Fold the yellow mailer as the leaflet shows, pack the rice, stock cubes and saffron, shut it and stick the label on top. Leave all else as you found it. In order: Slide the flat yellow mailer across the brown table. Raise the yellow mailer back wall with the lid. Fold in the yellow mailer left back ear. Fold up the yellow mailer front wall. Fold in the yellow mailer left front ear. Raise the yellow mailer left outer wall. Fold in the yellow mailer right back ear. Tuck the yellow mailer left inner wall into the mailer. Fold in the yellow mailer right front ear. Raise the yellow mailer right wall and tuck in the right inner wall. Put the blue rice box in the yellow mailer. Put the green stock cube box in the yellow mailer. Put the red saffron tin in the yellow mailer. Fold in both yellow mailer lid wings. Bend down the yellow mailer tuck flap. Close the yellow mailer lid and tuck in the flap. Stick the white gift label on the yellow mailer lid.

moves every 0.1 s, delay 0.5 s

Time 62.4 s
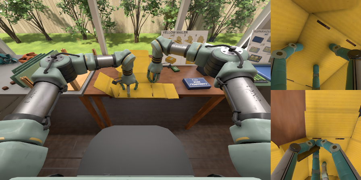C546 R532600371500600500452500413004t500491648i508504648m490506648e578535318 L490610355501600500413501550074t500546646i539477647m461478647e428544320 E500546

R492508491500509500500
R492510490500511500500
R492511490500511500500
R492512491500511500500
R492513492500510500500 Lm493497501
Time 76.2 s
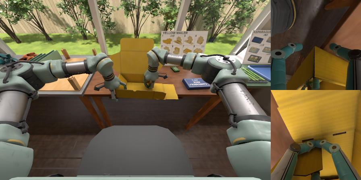C546 R526611366499600502427500431000t500493645i505503646m491503646e580544319 L471607345513599509418505558080t500546646i540477646m455475646e401546310 E500546

L504498516498521503500t500495500i495503499m508505499
L503498512499516502500t500496500i496503500m507505500
Lt500496500i496502500m506505500
Lt500503501i505498502m500502501
Lt500500501i500502501m501502501
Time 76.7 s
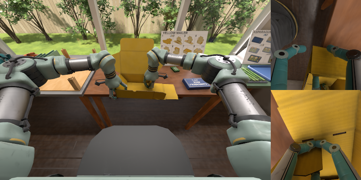C546 R526611366499600502427500431000t500493645i505503646m491504646e580544319 L471607347509600502440503580060t500537645i530483645m464478646e405542312 E500546

L502500503500500500500t500494499i492507498m509506498
L502500502t500487497i483510494m515510495
Li483510494m515509495
Li482510493m511506496
Lt500490496m506503498
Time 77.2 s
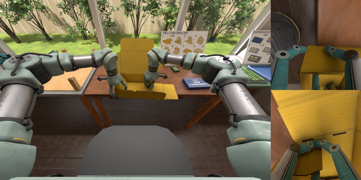C546 R526611366499600502427501431000t500493645i505502646m491503646e580544319 L472606350507600500451503587058t500536646i531482647m467480647e408541314 E500546

L503499501t500490496i480512491m506502498
L502498501t500483493i473517486m514507494
Lt500480491i468520481m520510490
L502497502t500480491i468520480m520510490
Li469518480m521509490
